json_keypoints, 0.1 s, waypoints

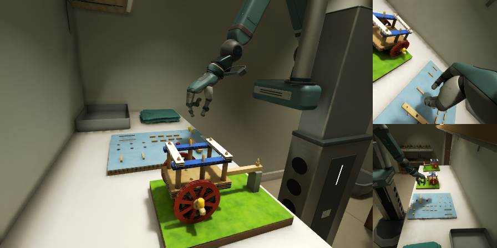R 56 475 171, 2 0 -100, -1 100 0, 12, tips 15 28 124, 15 66 125, 7 43 74. Base. Camera -510 733 326, 89 -34 -30, -34 -94 5
{"arm": {"points": [53.6, 474.9, 290.8, 56.5, 459.2, 170.8, 56.1, 490.8, 170.8], "thumb": [15.2, 27.9, 124.2], "index": [14.9, 65.9, 125.0], "middle": [6.7, 43.1, 73.9]}, "base": [0.0, 0.0, 0.000]}

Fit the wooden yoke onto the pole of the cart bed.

{"arm": {"points": [52.7, 474.9, 290.8, 55.4, 459.2, 170.8, 54.9, 490.8, 170.8], "thumb": [15.3, 27.8, 124.2], "index": [14.6, 66.3, 125.9], "middle": [6.7, 43.3, 74.1]}, "base": [37.5, 0.1, 0.007]}
